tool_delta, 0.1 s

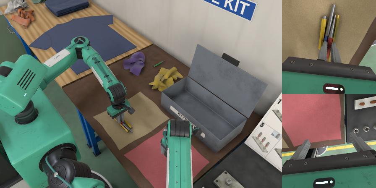R 113 857 463, 0 100 0, 62 0 -78, 110. L -128 986 774, 0 100 0, -78 1 -63, 11. Base. Camera 1012, -1 71 70, 100 2 0

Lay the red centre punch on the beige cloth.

R500500500500500500500 L499500500500500501510 B500500500
